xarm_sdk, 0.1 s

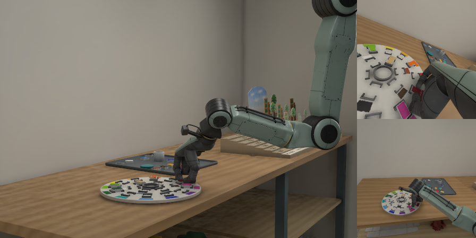R 445 289 13, 6 12 -99, 88 -47 0, 5, tips 22 39 128, 24 72 131, 8 54 76, -13 51 67. Base. Camera -444 1566 364, 58 -81 -10, -82 -58 0
arm.set_servo_cartesian([444.8, 288.9, 12.7, -179.9, -7.5, 61.9])
arm.set_gripper_position(40)
arm.move_thumb(22.3, 38.7, 128.4)
arm.move_index(23.9, 72.4, 130.7)
arm.move_middle(8.2, 53.9, 75.6)
arm.move_ring(-13.5, 51.4, 67.5)
base.move(0.0, 0.0, 0.0)

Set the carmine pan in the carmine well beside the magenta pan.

arm.set_servo_cartesian([444.8, 288.9, 12.8, -179.9, -7.5, 61.9])
arm.set_gripper_position(63)
arm.move_thumb(22.3, 35.9, 128.5)
arm.move_index(23.4, 75.6, 130.9)
arm.move_middle(8.2, 53.9, 75.5)
arm.move_ring(-13.5, 50.3, 67.4)
